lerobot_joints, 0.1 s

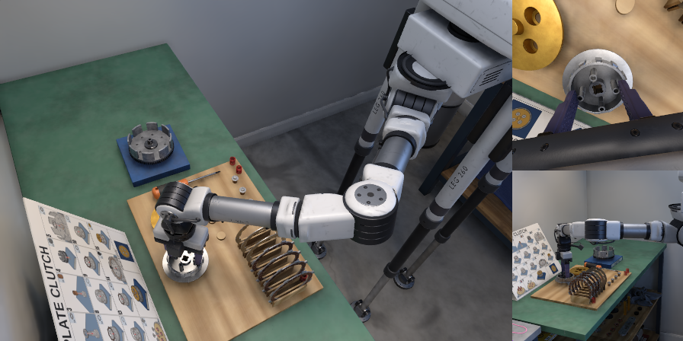R joints -39 96 103 84 83 78 91, 818 -19 59, 0 0 -100, -70 71 0, 59. Torso joints 671. Base. Camera 932 410 933, -35 -52 -78, -87 49 7
{"j1.pos": -39.0, "j2.pos": 95.5, "j3.pos": 103.3, "j4.pos": 84.4, "j5.pos": 83.1, "j6.pos": 77.5, "j7.pos": 91.2, "grip.pos": 54, "t1.pos": 671.4, "forward.pos": 0.0, "left.pos": 0.0, "turn_left.pos": 0.0}

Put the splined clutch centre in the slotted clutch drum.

{"j1.pos": -38.0, "j2.pos": 98.5, "j3.pos": 100.8, "j4.pos": 85.3, "j5.pos": 80.5, "j6.pos": 80.4, "j7.pos": 89.8, "grip.pos": 45, "t1.pos": 671.5, "forward.pos": 0.0, "left.pos": 0.1, "turn_left.pos": 0.0}
